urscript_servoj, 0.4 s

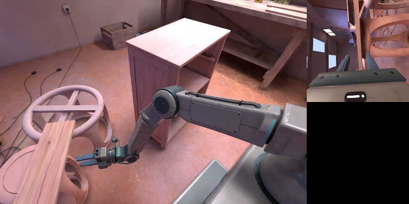R joints -10 100 22 71 126 66 -96, 604 408 467, 49 87 -3, -1 -3 -100, 50. Torso joints 343. Camera 201 346 1135, 53 -46 -72, -64 -77 2
servoj([-0.1823, 1.7462, 0.3803, 1.2333, 2.1943, 1.1490, -1.6834])
rq_move(139)
set_torso([0.343])

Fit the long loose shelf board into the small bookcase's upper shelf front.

servoj([-0.2100, 1.8052, 0.4026, 1.1347, 2.1876, 1.1586, -1.6548])
